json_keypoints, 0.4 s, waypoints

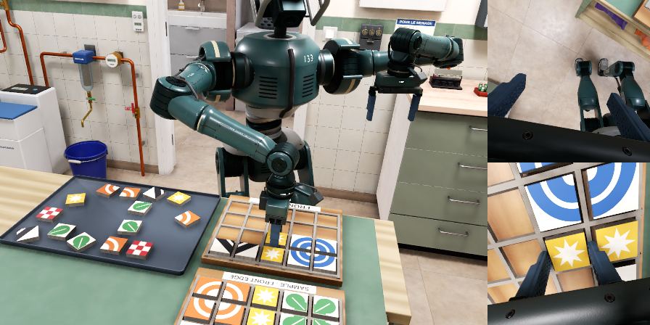R 511 -155 36, 1 -1 -100, 89 -46 1, 50. L 320 241 244, 0 1 -100, -22 -98 0, 110. Base. Camera 1247 -456 640, -85 25 -46, 26 96 3
{"right": {"points": [510.6, -153.9, 155.7, 480.2, -139.1, 35.4, 542.3, -171.5, 36.1]}, "left": {"points": [319.9, 240.7, 364.3, 305.4, 177.9, 244.1, 333.6, 304.8, 244.6]}, "base": [0.0, 0.0, 0.000]}

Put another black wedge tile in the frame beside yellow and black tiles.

{"right": {"points": [507.3, -163.1, 175.4, 477.2, -147.8, 55.1, 538.9, -180.9, 55.8]}, "left": {"points": [319.7, 240.8, 364.6, 305.3, 177.9, 244.3, 333.5, 304.8, 244.9]}, "base": [-0.2, -0.1, 0.000]}
